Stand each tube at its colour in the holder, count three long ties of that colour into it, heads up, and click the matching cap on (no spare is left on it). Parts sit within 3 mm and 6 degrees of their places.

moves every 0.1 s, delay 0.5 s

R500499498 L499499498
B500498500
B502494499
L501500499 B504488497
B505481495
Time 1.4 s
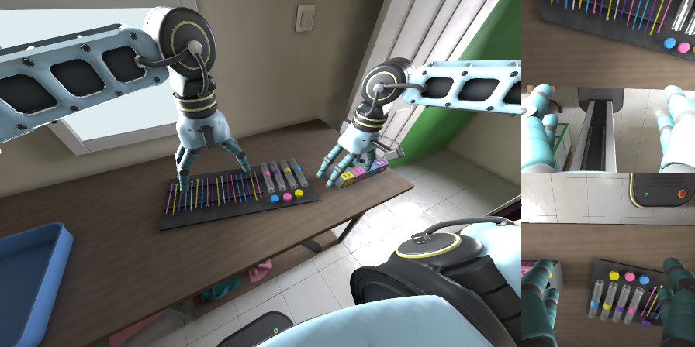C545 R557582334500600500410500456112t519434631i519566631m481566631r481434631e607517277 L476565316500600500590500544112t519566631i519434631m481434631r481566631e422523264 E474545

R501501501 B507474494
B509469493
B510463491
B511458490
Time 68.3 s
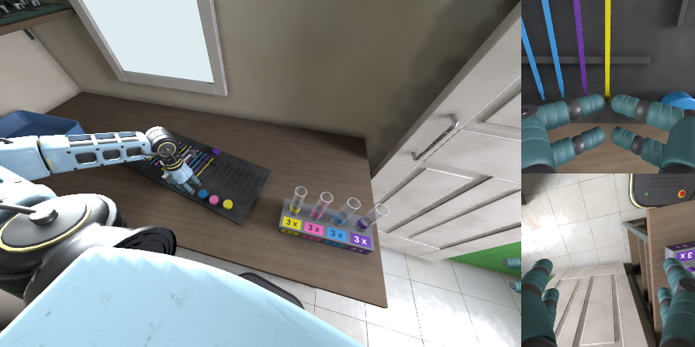C554 R618579252500600500410500544112t519434631i519566631m481566631r481434631e604514177 L433637334497600496589500454005t519510609i519489609m481489609r481511609e386550286 E526553

Lt500494496i500509494m500508494r500491494
hold
Lr500493495
Li500509493
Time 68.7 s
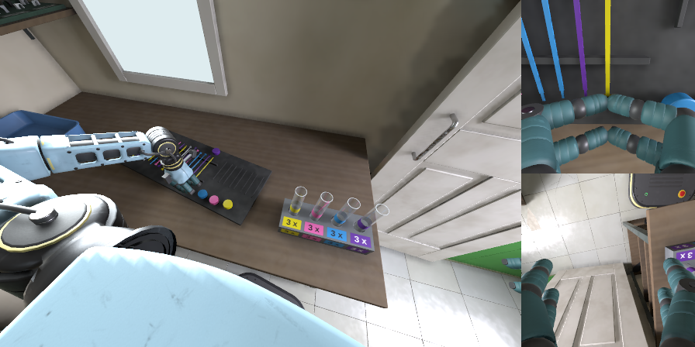C554 R618579252500600500410500544112t519434631i519566631m481566631r481434631e604514177 L433637334497600496589500454000t519506609i519493610m481493609r481507609e386551287 E526553

L500499500t500495496
L500496500
L501490499
L504476497498499499500
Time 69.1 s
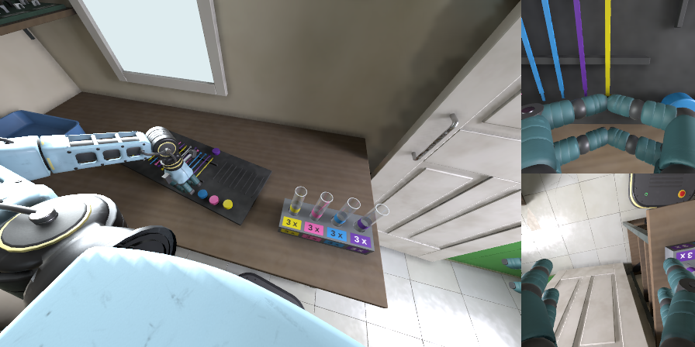C554 R618579252500600500410500544112t519434631i519566631m481566631r481434631e604514177 L433637334497600496589500454000t519506609i519493610m481494608r481505608e386551287 E526553

L510461493496498499500
L523450487492495498500
L536445479488493497500
L546444474484490497500
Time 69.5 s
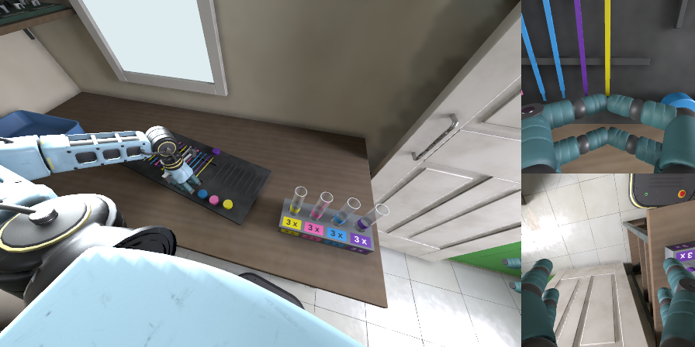C554 R618579252500600500410500544112t519434631i519566631m481566631r481434631e604514177 L433637334497600496589500454000t519506609i519493610m481494608r481505608e386551287 E526553

L551445472482489497500
L553447471481489498500
L554448471480489498500
L555448471480489498500
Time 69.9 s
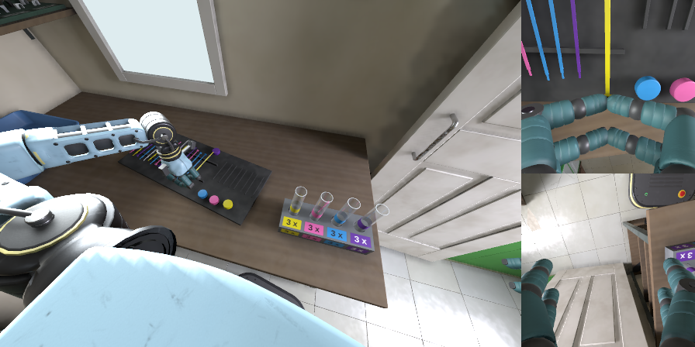C554 R618579252500600500410500544112t519434631i519566631m481566631r481434631e604514178 L438624332499600490591496458000t519506609i519493610m481494608r481505608e385550285 E526553

L555449470479489499500
Re500500501 L556449470479489499500e532496540
L556450470478489500500
L557451471478489500500
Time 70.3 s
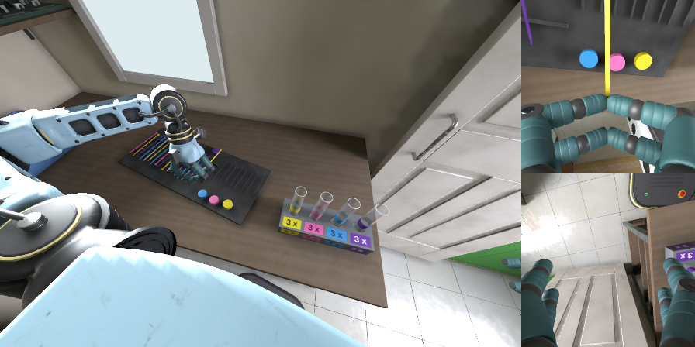C554 R618579252500600500410500544112t519434631i519566631m481566631r481434631e604514177 L455605322505596472595487471000t519506609i519493610m481494608r481505608e389550293 E526553

L558452471477490501500
L559452471477490501500
L560452471476490502500
L560454471476490503500e548493525
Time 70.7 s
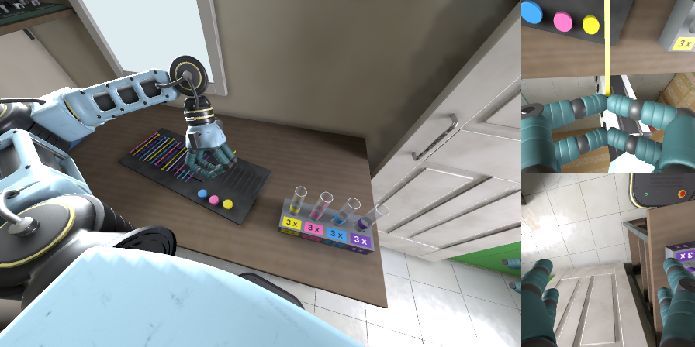C554 R618579252500600500410500544112t519434631i519566631m481566631r481434631e604514177 L475587312511587452597481487000t519506609i519493610m481494608r481505608e398551306 E526553

L561456472475490503500e548492521
L564460474474491504500t500496497i500510492m500507495
L565466476473491504500
L558483484475492504500
